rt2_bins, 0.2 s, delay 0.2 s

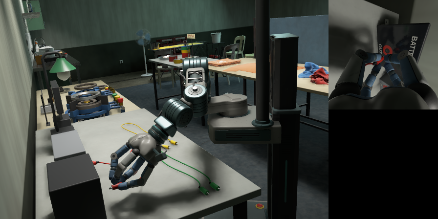R 389 685 77, 65 45 -62, 76 -33 55, 18, tips 0 -20 157, 16 0 155, 0 17 156, -21 0 157. Base. Camera 61 1387 502, 23 -93 -29, -97 -21 -10

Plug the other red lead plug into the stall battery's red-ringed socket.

0 133 133 127 128 128 128 255 128 129 127 127 128 127 128 127 127 130 128 127 128 128 128
